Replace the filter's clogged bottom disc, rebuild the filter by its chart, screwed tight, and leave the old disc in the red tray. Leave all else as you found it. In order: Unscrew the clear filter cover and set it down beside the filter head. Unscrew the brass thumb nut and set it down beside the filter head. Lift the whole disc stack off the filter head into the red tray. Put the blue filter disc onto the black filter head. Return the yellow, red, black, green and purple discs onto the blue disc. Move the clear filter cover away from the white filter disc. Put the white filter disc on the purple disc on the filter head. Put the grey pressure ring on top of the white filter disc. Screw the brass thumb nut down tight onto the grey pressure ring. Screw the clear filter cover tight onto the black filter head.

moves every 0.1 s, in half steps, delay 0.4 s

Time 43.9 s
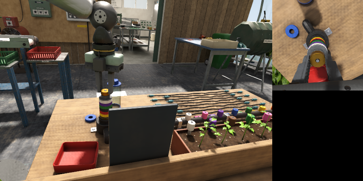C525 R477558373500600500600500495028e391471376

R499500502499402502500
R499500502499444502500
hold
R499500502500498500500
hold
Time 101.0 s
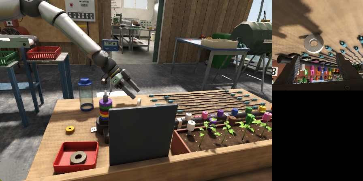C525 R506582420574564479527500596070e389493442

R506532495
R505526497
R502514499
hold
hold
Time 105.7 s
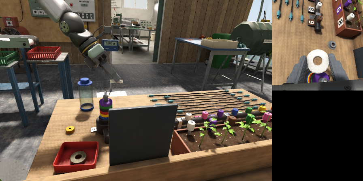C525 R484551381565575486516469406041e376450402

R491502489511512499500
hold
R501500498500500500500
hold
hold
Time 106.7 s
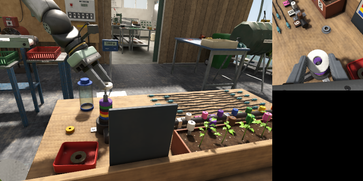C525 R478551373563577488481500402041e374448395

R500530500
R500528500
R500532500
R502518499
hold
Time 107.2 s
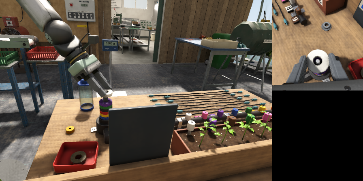C525 R478559373563577488481500402041e377451392

hold
hold
R500498500500502500515
hold
hold
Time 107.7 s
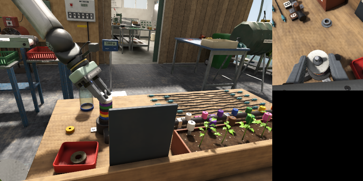C525 R478564373563577488481500402041e379454389

hold
R496490501
R489470501
R490448497500498500500
R499434489500494500500
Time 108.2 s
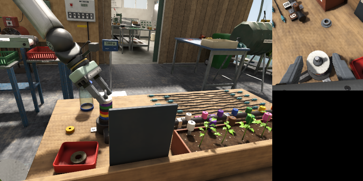C525 R478564373563577487480500402056e379454390

R521448479500492500500
R550478465500490500500
R574508455500490500500
R586524448501490498500
R585536452499488498496
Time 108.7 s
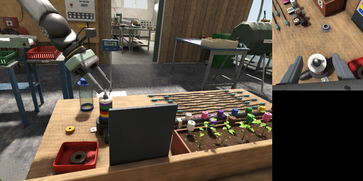C525 R478551371564577490483500401056e374448391

R581550459499488498500
R570564469501488498500
R558576480501488498500
R548584487501488498500
R542588492501490498500
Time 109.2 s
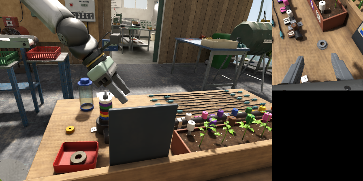C525 R500558359565576496494500400052e388466380

R534578491501492498500
R526558497501492498500
R515534498
hold
R502502501
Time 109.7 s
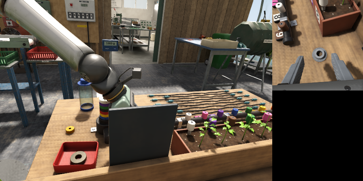C525 R513580355565576503504500400052e398491371

hold
hold
R508514500500500500496
R516526501
R518534501
R516532501
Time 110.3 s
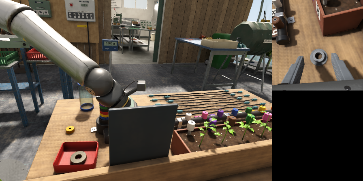C525 R515584354565575504506500400052e399497369

R515530500
R513524500
R506512500
R502504501
hold
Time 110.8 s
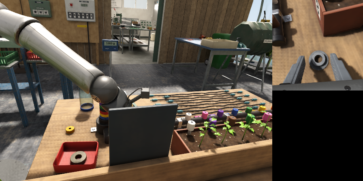C525 R519592354565576504506500400048e402509371

R500500500498500499495
hold
R500500500500500500495
hold
R500500500500500500495
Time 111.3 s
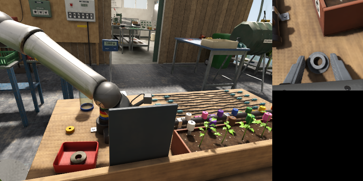C525 R520594354566575504506500400043e402511371

hold
R500500500500500500495
hold
R500500500500500500495
hold
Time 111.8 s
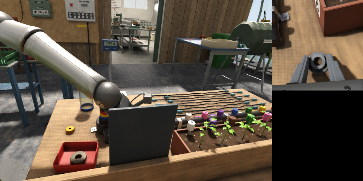C525 R520594354566575504506500400033e402511371

R500500500500500500495
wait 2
R496480501
R491458502500500500504
R482440505
R472434510
R457426518500502500500e475392513
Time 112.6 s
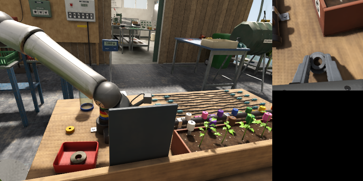C525 R520594354566575504506500400027e402509371

R446420526500504500500e467384521
R441420530499506502500e458388521
R440420528e452396521
R439420530502504501500
R439422530502504501500
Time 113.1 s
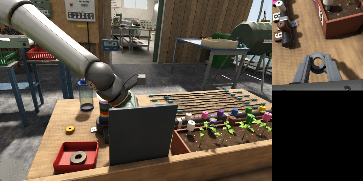C525 R512576358566575503505500400027e396483373

R440436528499504502500
R440454528499504502500
R437478529500504500500
R440494528
R449502523500502500500
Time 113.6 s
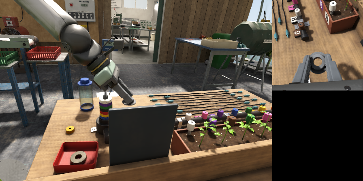C525 R495554366566575501501500400027e382458379

R464504516
R481502509
hold
hold
hold
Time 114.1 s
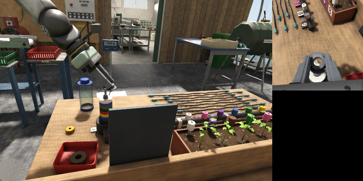C525 R480550373566575498498500400027e372448380

hold
R499512502
R498522501
R498528499
R501526498501502502500
R500524500
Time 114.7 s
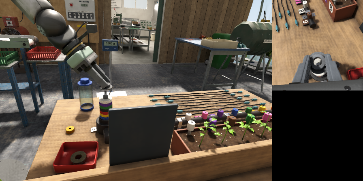C525 R478551373566575498498500400027e372448380

R500520500500500500500
R501518498
R500516500
R499510502
R500504500
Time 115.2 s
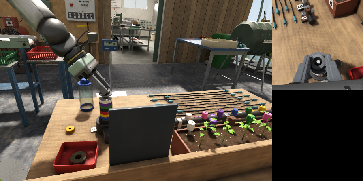C525 R478558374565576498497500400027e375451377

hold
hold
R500500500500500500517
hold
hold
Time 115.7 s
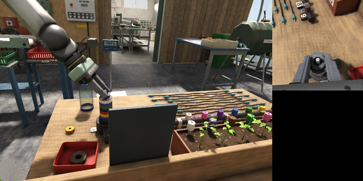C525 R478560373565576498497500400027e375452375

hold
R491496502
R473488500
R454484501499498502504
R440488499500496508500
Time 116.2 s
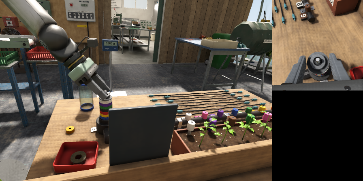C525 R478560373565576498497500400044e375452375

R435512495500488521500
R436546489499478537500
R438572486496472549500
R437582488492470554500
R436580483490470553500
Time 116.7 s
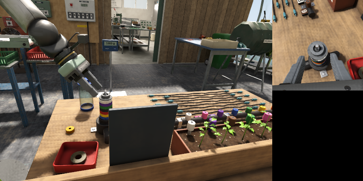C525 R467558373562578500500500400048e368446375

R439576482487470550500
R450562485487476542500
R465546492489482530500
R479528494493490517500
R490512497
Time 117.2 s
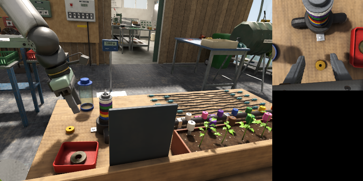C525 R450578369520598506527500404048e380455384

R498502499499500502500
hold
hold
R504512499
R510526501
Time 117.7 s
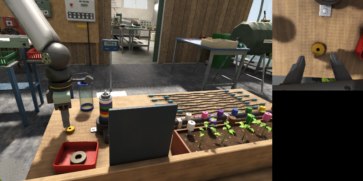C525 R443587367500600500538500407048e385461387

R510532503
R506530502
R502528501
R502524501e511516505
R500514500
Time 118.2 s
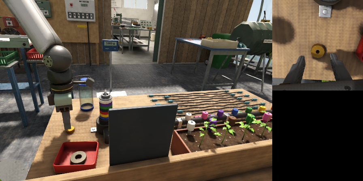C525 R444590368499600500538500407048e388464387

hold
hold
R500500500500498500460
R500500500500498500460
R500500500500500500470
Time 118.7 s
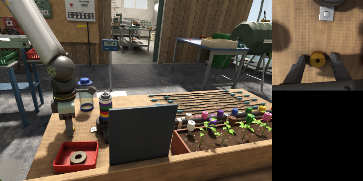C525 R445596368500600500538500407048e390468387

hold
hold
hold
R502478501500490500500
R506452502500476500500
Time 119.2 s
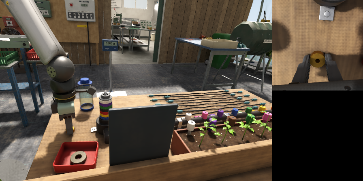C525 R444596368500600500538500408028e390468387

R514428502500464500500
R526414504500456500500
R536404506500450500500
R542404506500448500500
R548408508500448500500
R553412510500448500500
